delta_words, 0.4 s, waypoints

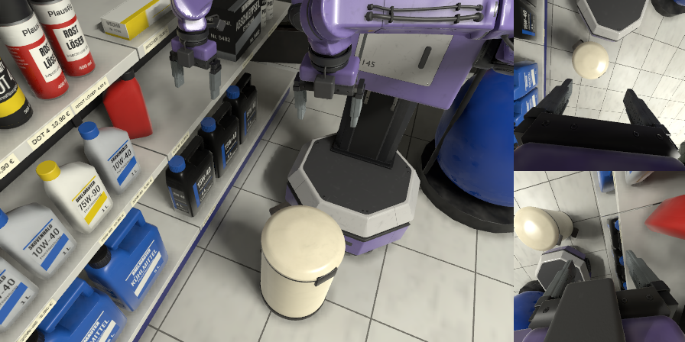R -147 543 729, -5 100 -7, -90 -2 43, 94. L 142 460 531, 14 99 3, 93 -12 -34, 94. Camera 1292, 0 77 64, 100 -1 0

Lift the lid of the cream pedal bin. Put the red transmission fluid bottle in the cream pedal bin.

R left 59 down 114 near 17 tipnear 14 cw 14 tipleft 11 L left 30 down 100 away 22 tipaway 10 ccw 15 tipright 6
